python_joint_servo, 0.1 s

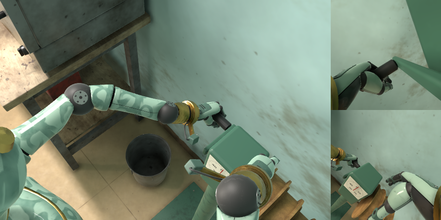R joints 149 39 61 89 108 76 -137, 441 -177 1245, 0 0 -100, 100 0 0, 81, tips 13 -10 103, 18 89 104, 3 90 105. L joints 97 10 60 61 55 27 -88, 597 2 1014, 25 -34 -91, -96 0 -26, 0, tips 13 -36 104, 17 -47 105, 4 -42 105. Torso joints 762. Camera 201 -202 1835, 33 36 -87, 75 -66 1
right.servo_j([2.604, 0.677, 1.068, 1.548, 1.881, 1.334, -2.384])
right.gripper.move(0.081)
right.move_thumb(0.013, -0.010, 0.103)
right.move_index(0.018, 0.089, 0.104)
right.move_middle(0.003, 0.090, 0.105)
left.servo_j([1.692, 0.166, 1.046, 1.070, 0.963, 0.465, -1.536])
left.gripper.move(0.000)
left.move_thumb(0.013, -0.036, 0.104)
left.move_index(0.017, -0.047, 0.105)
left.move_middle(0.004, -0.042, 0.105)
torso.move(0.762)

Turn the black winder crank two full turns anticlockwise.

right.servo_j([2.609, 0.683, 1.067, 1.562, 1.879, 1.333, -2.376])
left.servo_j([1.536, 0.235, 1.131, 1.199, 0.586, 0.548, -1.304])
left.move_thumb(0.013, -0.038, 0.103)
left.move_index(0.017, -0.045, 0.104)
left.move_middle(0.004, -0.041, 0.104)
torso.move(0.764)
